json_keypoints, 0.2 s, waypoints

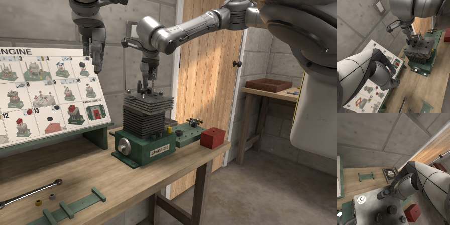R 696 -70 256, 1 1 -100, 69 -73 0, 1, tips 16 38 134, 18 63 134, 7 47 69, -11 46 61. L 595 195 352, 0 0 -100, -81 58 0, 11, tips 15 -31 134, 16 -70 136, 7 -47 80, -11 -44 71. Base. Camera 42 512 422, 64 -71 -29, -73 -68 6
{"right": {"points": [695.3, -71.1, 376.2, 689.1, -61.9, 256.2, 703.6, -77.3, 256.2], "thumb": [16.4, 37.9, 134.3], "index": [17.6, 63.3, 134.3], "middle": [6.8, 47.1, 69.5], "ring": [-11.3, 45.5, 60.7]}, "left": {"points": [595.1, 195.6, 471.9, 581.9, 204.5, 352.0, 607.2, 186.5, 351.9], "thumb": [15.4, -31.4, 133.8], "index": [16.2, -70.4, 135.7], "middle": [6.7, -47.0, 80.1], "ring": [-10.7, -43.8, 70.9]}, "base": [0.0, 0.0, 0.000]}

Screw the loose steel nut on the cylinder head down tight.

{"right": {"points": [696.6, -71.9, 375.8, 686.3, -66.9, 255.8, 707.4, -75.7, 255.8], "thumb": [16.4, 36.7, 134.3], "index": [17.7, 65.7, 134.6], "middle": [6.8, 47.1, 70.7], "ring": [-11.3, 45.0, 62.3]}, "left": {"points": [594.9, 195.0, 472.1, 581.6, 204.4, 352.2, 607.1, 185.9, 352.1], "thumb": [15.3, -31.4, 133.8], "index": [15.9, -71.1, 135.6], "middle": [6.5, -47.0, 79.7], "ring": [-11.0, -43.9, 70.7]}, "base": [0.0, 0.1, 0.000]}
